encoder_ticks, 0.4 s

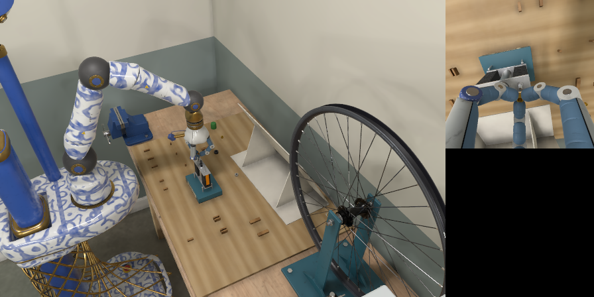R joints 15 17 7 111 -2 53 -56, 464 -64 154, 0 0 -100, 66 75 0, 6, tips 0 -11 132, 10 5 131, -10 5 131. Torso joints 582. Base. Camera 127 -1099 1140, 29 69 -66, 90 -42 -4
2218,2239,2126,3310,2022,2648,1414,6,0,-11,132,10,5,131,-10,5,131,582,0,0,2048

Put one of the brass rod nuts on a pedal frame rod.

2216,2241,2126,3324,2021,2631,1416,0,0,-9,130,6,4,129,-6,4,129,582,0,0,2048
